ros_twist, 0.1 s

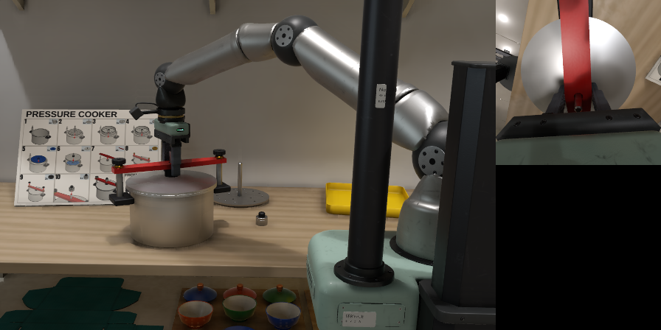R 483 523 171, 0 0 -100, 85 52 0, 42. Base. Camera -830 322 498, 97 1 -23, 1 -100 2

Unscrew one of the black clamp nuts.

twist: {linear: {x: -0.013, y: 0.002, z: 0.001}, angular: {x: 0.01, y: 0.01, z: 0.52}}
gripper: {position: 0.031}
cmd_vel: {linear: {x: 0.000, y: 0.000}, angular: {z: 0.00}}
